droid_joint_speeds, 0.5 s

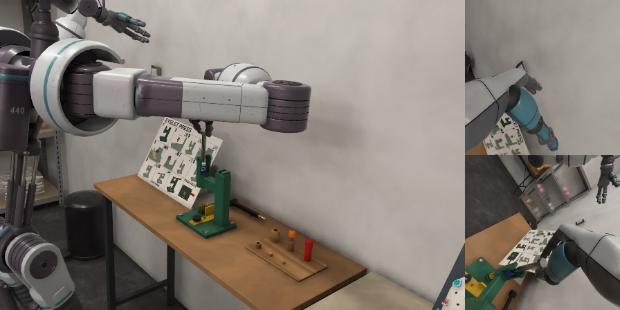R joints 100 65 -93 127 84 -42 -26, 572 -143 345, 37 1 -93, 13 99 6, 11, tips 21 37 153, 23 80 154, 9 56 78. L joints 60 43 -4 106 61 -85 104, 756 336 645, 48 -84 -27, -71 -55 44, 119, tips 21 14 152, 30 -130 154, 6 -130 154. Torso joints 550. Base. Camera -735 -1159 837, 78 53 -33, 57 -82 5

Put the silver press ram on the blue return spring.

[-0.05, -0.01, -0.02, -0.03, -0.02, 0.01, -0.05, 1.00, 0.000, 0.000, 0.000, 0.000, 0.000, 0.000, 0.000, 0.000, 0.000, 0.00, 0.00, 0.00, 0.00, 0.00, 0.00, 0.00, 0.00, 0.000, 0.000, 0.000, 0.000, 0.000, 0.000, 0.000, 0.000, 0.000, 0.000, 0.000, 0.000, 0.000]
